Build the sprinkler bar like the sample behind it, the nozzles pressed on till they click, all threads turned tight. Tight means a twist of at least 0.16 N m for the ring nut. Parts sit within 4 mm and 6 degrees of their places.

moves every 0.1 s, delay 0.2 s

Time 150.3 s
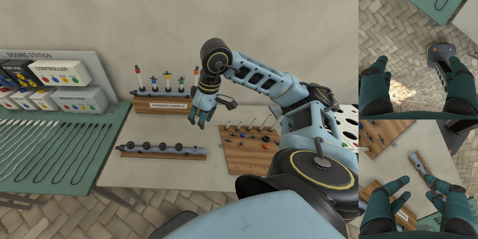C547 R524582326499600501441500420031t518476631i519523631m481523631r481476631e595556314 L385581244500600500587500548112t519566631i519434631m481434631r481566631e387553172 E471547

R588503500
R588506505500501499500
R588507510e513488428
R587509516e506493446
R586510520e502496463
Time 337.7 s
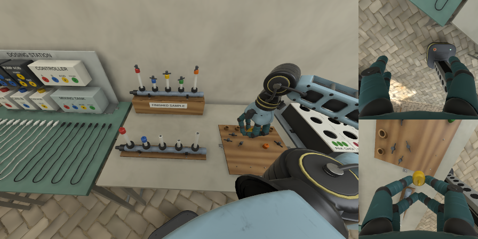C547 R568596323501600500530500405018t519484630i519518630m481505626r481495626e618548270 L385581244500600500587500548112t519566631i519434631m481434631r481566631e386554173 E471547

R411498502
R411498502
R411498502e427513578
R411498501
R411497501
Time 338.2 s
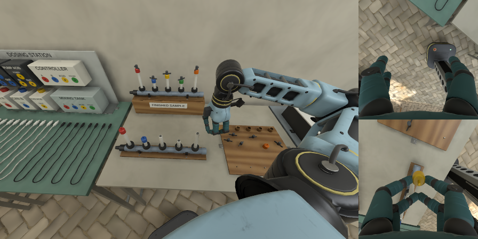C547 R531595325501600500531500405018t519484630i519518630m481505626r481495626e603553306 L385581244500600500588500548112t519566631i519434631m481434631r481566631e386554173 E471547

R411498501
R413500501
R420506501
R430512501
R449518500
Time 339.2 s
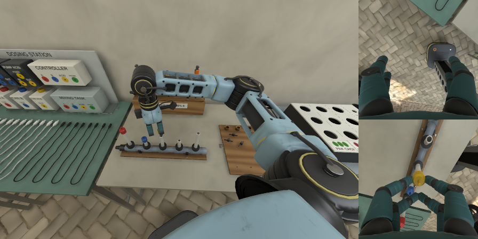C547 R476600327501600500530500405018t519484630i519518630m481505626r481495626e552558331 L385581244500600500587500548112t519566631i519434631m481434631r481566631e387554173 E471547

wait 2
Ri501461475
hold
R502500500
hold
Ri501461475
R502499499i501461475
Rt500524489i501461475
Ri501461475
Ri501461475
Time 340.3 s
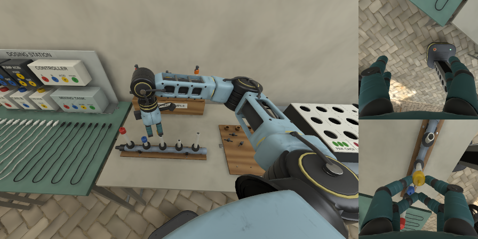C547 R476601327500600500531500405018t519484630i519518630m481505626r481495626e551559331 L385581244500600500587500548112t519566631i519434631m481434631r481566631e387554173 E471547

R501501500499500500500i501461475
R502503500498500500500i502461475
R502506500497500500500i502461475
R502507500i502461475
R502507500i502461475
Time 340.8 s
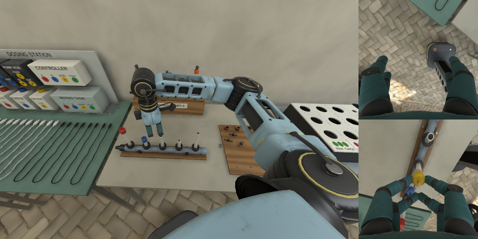C547 R476602327500600499531499405018t519484630i519518630m481505626r481495626e552559331 L385581244500600500587500548112t519566631i519434631m481434631r481566631e387554173 E471547

R502506500i502461475
R502506500i502461475
R502506499i502461475
R501506499i502461475
R501506500i502461475
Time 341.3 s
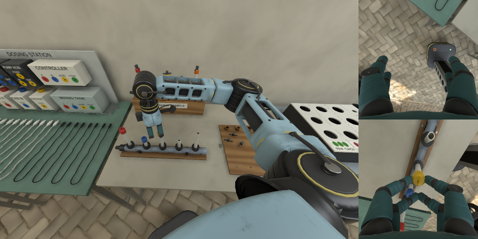C547 R476604327500600497531497405018t519484630i519518630m481505626r481495626e552560331 L385581244500600500587500548112t519566631i519434631m481434631r481566631e387554173 E471547

R501506500i502461475
R501506500i502461475
R501506499i502461475
R501507499i502461475
R501507499i502461475
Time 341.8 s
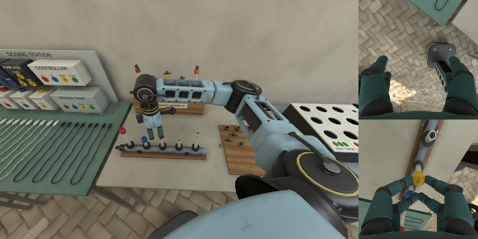C547 R476607327500600497531497405018t519484630i519518630m481505626r481495626e552561331 L385581244500600500587500548112t519566631i519434631m481434631r481566631e387554173 E471547

R502507500i502461475
R501500500i502461475
Ri502461475
Ri502461475
Ri502461475
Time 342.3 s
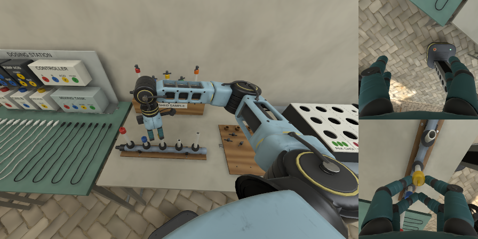C547 R476608327500600497531497405018t519484630i519518630m481505626r481495626e552562331 L385581244500600500587500548112t519566631i519434631m481434631r481566631e386554173 E471547

Ri502461475
Ri502461475
Ri502461475
R502499500i502461475
Rt500521490i502466480m500479486r500521486
Rt500509497i501484494m500491495r500510495
Rt500499500i500501500m500501500r500499500
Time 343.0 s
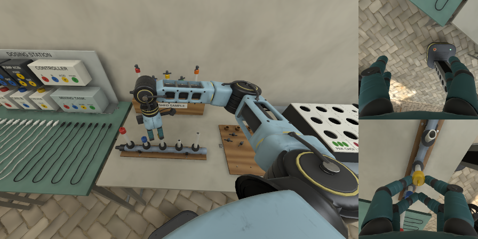C547 R476608327500600497531497405018t519484630i519518630m481505626r481495626e552562331 L385581244500600500587500548112t519566631i519434631m481434631r481566631e387554173 E471547

Rt500497500i500503500m500503500r500497500
Rt500496500i500504500m500504500r500496500
Rt500492500i500507500m500512502r500487502
Rm500514503r500486503
Rt500497500i500503500m500513503r500487503
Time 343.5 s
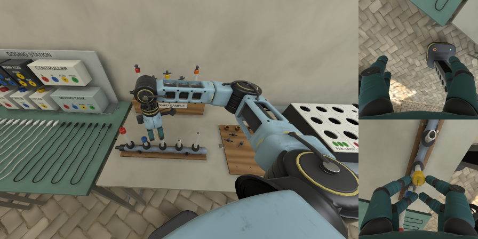C547 R476607327500600497531497405026t519479630i519522631m481509627r481491627e552562331 L385581244500600500587500548112t519566631i519434631m481434631r481566631e387554173 E471547

Rm500509502r500492502
Rr500495501
Rt500500501m500503501r500497501
hold
hold
hold
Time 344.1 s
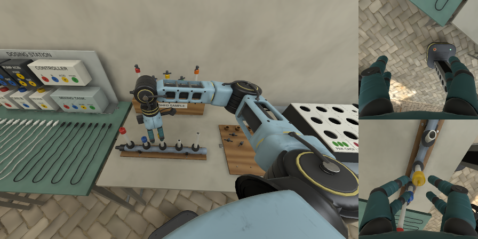C547 R476607327500600497531497405036t519474631i519526631m481525631r481475631e552562331 L385581244500600500587500548112t519566631i519434631m481434631r481566631e387554173 E471547

R501495499
R501491499501500500500t500505499i500496500m500496500r500504500
R501487498502500500500
R501487498502500500500t500504500i500496500
R502490498502500500500t500503499i500496499m500495499r500505499
Rt500500501i500499500m500499500r500501500
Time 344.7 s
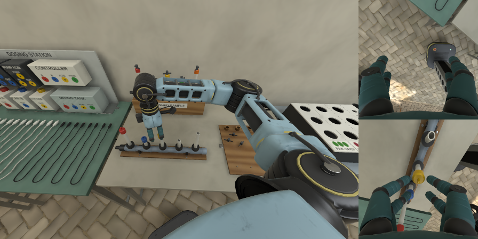C547 R476605327500600498531499405028t519478631i519523631m481522631r481478631e552561331 L385581244500600500587500548112t519566631i519434631m481434631r481566631e387554173 E471547

Rt500499500
R501499500t500504501i500497501m500496501r500504501
R501500500t500505500r500504500
Rt500505500i500496500m500495500r500505500
Rt500506500i500495500m500494500r500505500
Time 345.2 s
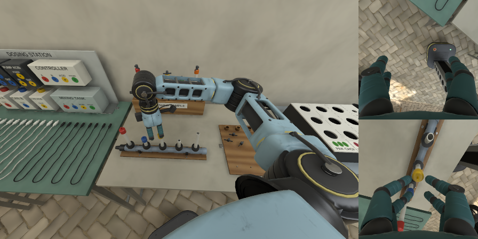C547 R476603327500600500530500405023t519481631i519520631m481519631r481481631e552559331 L385581244500600500587500548112t519566631i519434631m481434631r481566631e387554173 E471547

Rt500505500i500495500m500494500r500505500
Rt500505500i500495500m500495500r500505500
Ri500495500
Rt500502499i500497499m500497499r500503499
Rt500501500i500497500m500499500r500501500
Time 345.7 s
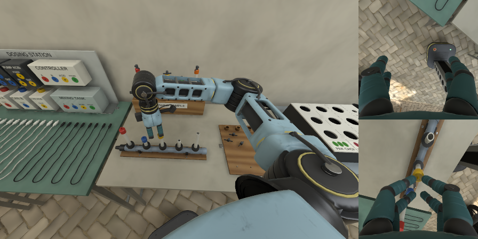C547 R476603327500600500531500405008t519489631i519513631m481511631r481488631e552560331 L385581244500600500588500548112t519566631i519434631m481434631r481566631e387554173 E471547

hold
Rt500499500
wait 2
R501502499
R501504499
R501505499
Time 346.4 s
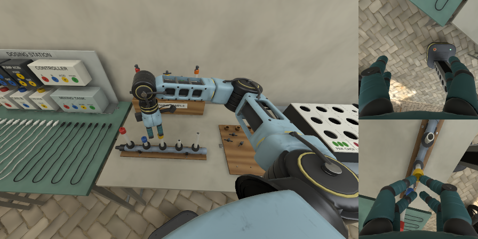C547 R476603327500600500531500405004t519489631i519510631m481510631r481490631e552560331 L385581244500600500587500548112t519566631i519434631m481434631r481566631e387554173 E471547

R501506500
R501507500t500501500
R501509500
R501511500
R502512500t500501501i500500501
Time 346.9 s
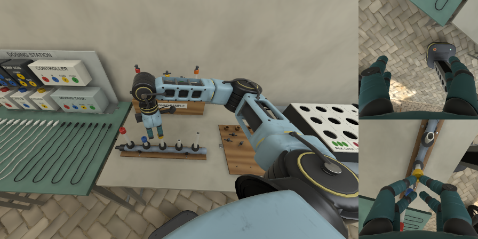C547 R476604327500600500530500405004t519489631i519510631m481510631r481490631e551560331 L385581244500600500587500548112t519566631i519434631m481434631r481566631e386554173 E471547

hold
Ri500500501
hold
hold
R501503500
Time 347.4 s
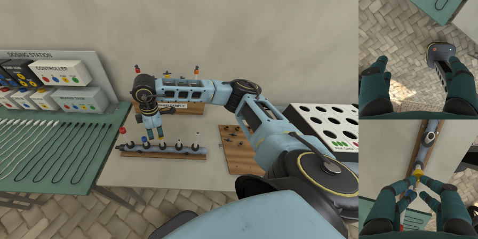C547 R476605327501600501531500405004t519490631i519510631m481510631r481490631e551561332 L385581244500600500587500548112t519566631i519434631m481434631r481566631e386554174 E471547

R501499500t500494501i500506501m500506500r500494500
R501498500t500490501i500509501m500508500r500492500
Rt500489501i500511501
R502498499t500491500i500505500
Rt500497499i500501499
Rt500502499i500499499
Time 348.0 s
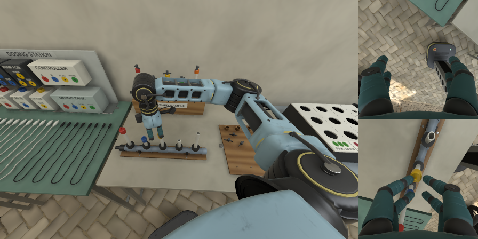C547 R476605327501600500531500405016t519484632i519516632m481515631r481484631e552560331 L385581244500600500587500548112t519566631i519434631m481434631r481566631e387554173 E471547

hold
Ri500499500
hold
Rt500501500
hold
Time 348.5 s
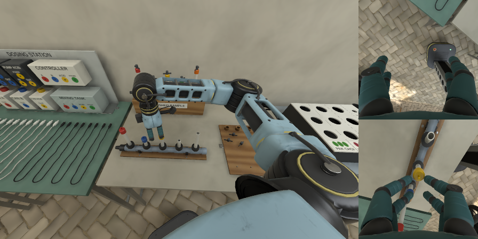C547 R476605327500600500531500405021t519481631i519518631m481518631r481482631e552560331 L385581244500600500587500548112t519566631i519434631m481434631r481566631e387554173 E471547

hold
hold
hold
hold
hold
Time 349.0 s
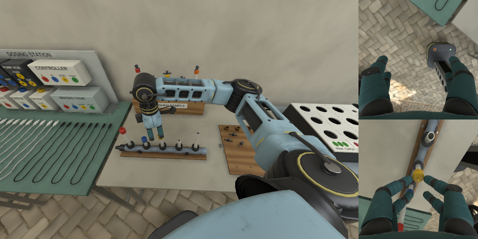C547 R476605327500600500531500405020t519482631i519518631m481518631r481482631e552560331 L385581244500600500587500548112t519566631i519434631m481434631r481566631e387554173 E471547

hold
hold
R501492500t500491500i500509500m500509500r500491500
R503482500
R513465499r500493500
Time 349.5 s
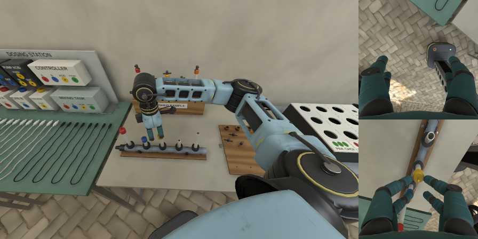C547 R476605327500600500531500405020t519482631i519518631m481518631r481482631e552560331 L385581244500600500587500548112t519566631i519434631m481434631r481566631e387554173 E471547

R527452499t500498500e522472500 Le500499502
R550457500e544474496
R569471500e563483489
R582490502e578495480
R588504504e584501469
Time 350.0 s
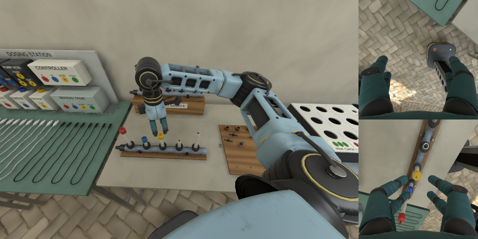C547 R481594327500600500531500405037t519473631i519527631m481526631r481474631e558554331 L385581244500600500588500548112t519566631i519434631m481434631r481566631e387554173 E471547

R589515504
R588521503
R587525501
R588527498
R588528495
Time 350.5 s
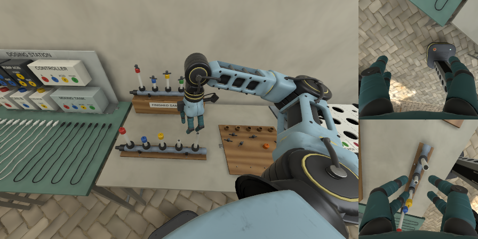C547 R515593328499600500530501405037t519474631i519527631m481527631r481473631e590553318 L385581244500600500587500548112t519566631i519434631m481434631r481566631e386554173 E471547

R587528491
R586527486
R585527482
R584527477e515483408
R583527474e505486412
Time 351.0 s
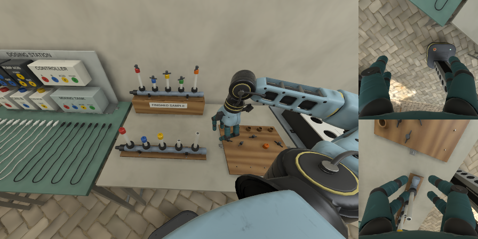C547 R549604327499600500531500405037t519474631i519527631m481527631r481473631e614550286 L385581244500600500587500548112t519566631i519434631m481434631r481566631e386554173 E471547

R581527471e497488417
R581527469e490489426
R580527468e486489436
R579527468e483473454
R574527471e482450482
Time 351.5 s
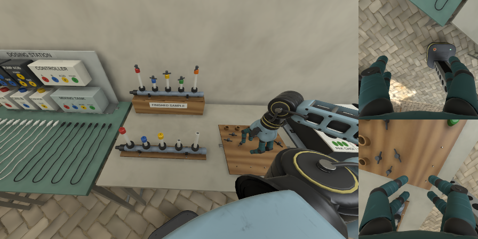C547 R581615318499600500531500405037t519474631i519527631m481527631r481473631e617544252 L385581244500600500587500548112t519566631i519434631m481434631r481566631e386554173 E471547

R568526475500500499500e485449501
R553523483e492466509
R538519490e497481511
R522513494e499491509
hold
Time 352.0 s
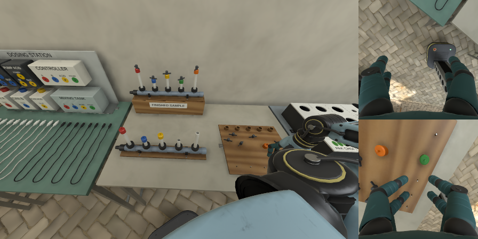C547 R607625308498600499531500405037t519474631i519527631m481527631r481473631e611530243 L385581244500600500587500548112t519566631i519434631m481434631r481566631e386554173 E471547

hold
hold
hold
hold
hold
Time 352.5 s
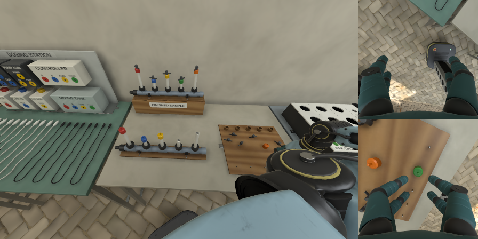C547 R615629306499600500531500405037t519474631i519527631m481527631r481473631e611528245 L385580244500600500587500548112t519566631i519434631m481434631r481566631e386554173 E471547

hold
R499500500
hold
R499500500
R499500500
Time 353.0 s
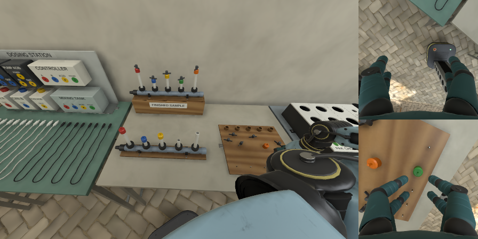C547 R615629306500600500531500405037t519474631i519527631m481527631r481473631e611528245 L385580244500600500587500548112t519566631i519434631m481434631r481566631e386554173 E471547

hold
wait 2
R500506500
R500514500
R500523499
R500528500
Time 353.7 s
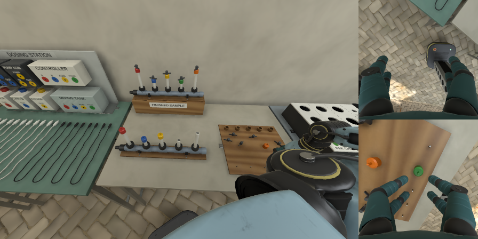C547 R614629306500600500531500405037t519474631i519527631m481527631r481473631e611528246 L385580244500600500587500548112t519566631i519434631m481434631r481566631e386554173 E471547

R500527499
R500521499
R500513499
hold
hold
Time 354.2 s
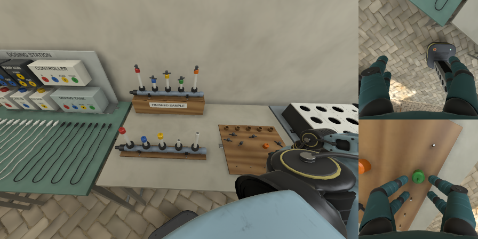C547 R614639306499600500531500405037t519474631i519527631m481527631r481473631e614531251 L385580244500600500587500548112t519566631i519434631m481434631r481566631e386554173 E471547

Rt500506500i500495500m500495500r500505500
R500500500t500510500
Rt500505500i500494500m500495500r500505500
Rt500505500i500494500m500495500r500505500
Ri500494500m500495500r500505500
